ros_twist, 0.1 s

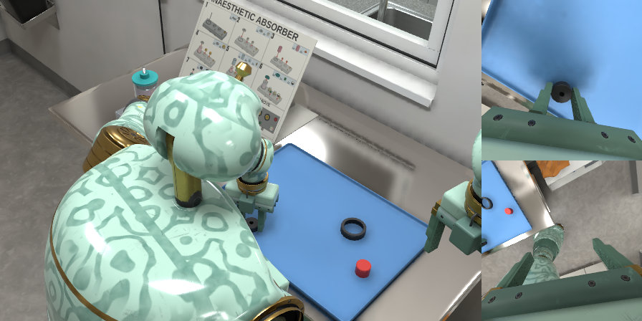R 331 -279 361, 0 0 -100, -5 -100 0, 110. L 334 216 22, 0 0 -100, 57 -82 0, 35. Base. Camera -208 -497 993, 44 61 -66, 81 -58 0

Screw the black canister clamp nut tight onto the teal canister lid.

right_twist: {linear: {x: 0.000, y: 0.000, z: 0.000}, angular: {x: 0.00, y: 0.00, z: 0.00}}
right_gripper: {position: 0.110}
left_twist: {linear: {x: 0.000, y: 0.014, z: 0.038}, angular: {x: 0.00, y: 0.00, z: 0.00}}
left_gripper: {position: 0.023}
cmd_vel: {linear: {x: 0.000, y: 0.000}, angular: {z: 0.00}}
